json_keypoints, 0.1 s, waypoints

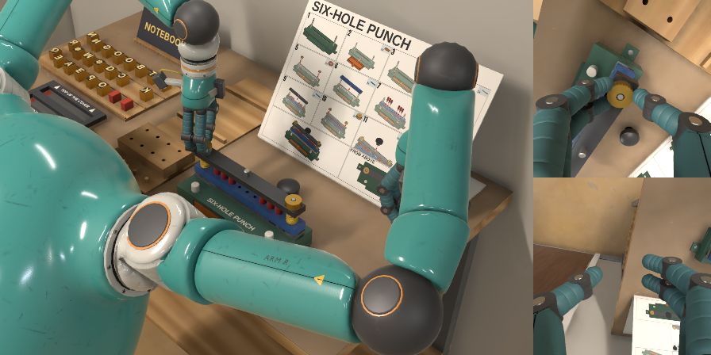R 381 -413 213, 0 0 -100, -25 97 0, 40, tips 0 -29 146, 12 28 146, -12 28 146. L 372 34 114, 0 0 -100, 88 47 0, 20, tips 0 19 146, 12 -17 147, -12 -19 147. Base. Camera -308 -796 909, 55 54 -64, 71 -71 1
{"right": {"points": [381.2, -412.9, 332.8, 388.9, -441.9, 212.8, 373.7, -383.8, 212.8], "thumb": [0.0, -29.0, 145.6], "index": [11.5, 28.2, 146.5], "middle": [-11.5, 28.2, 146.5]}, "left": {"points": [372.4, 34.0, 234.0, 390.0, 43.4, 114.0, 354.8, 24.6, 114.0], "thumb": [0.0, 19.1, 145.8], "index": [11.5, -16.7, 147.4], "middle": [-11.5, -19.0, 147.0]}, "base": [0.0, 0.0, 0.000]}

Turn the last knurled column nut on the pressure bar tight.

{"right": {"points": [381.4, -412.6, 333.6, 389.0, -441.8, 213.6, 374.4, -383.3, 213.6], "thumb": [0.0, -29.3, 145.7], "index": [11.5, 28.4, 146.8], "middle": [-11.5, 28.4, 146.7]}, "left": {"points": [373.4, 32.7, 233.9, 383.4, 28.3, 113.8, 363.1, 37.2, 113.9], "thumb": [0.0, -3.0, 135.6], "index": [11.5, -0.5, 140.4], "middle": [-11.5, 0.3, 139.9]}, "base": [-0.6, -0.1, 0.000]}
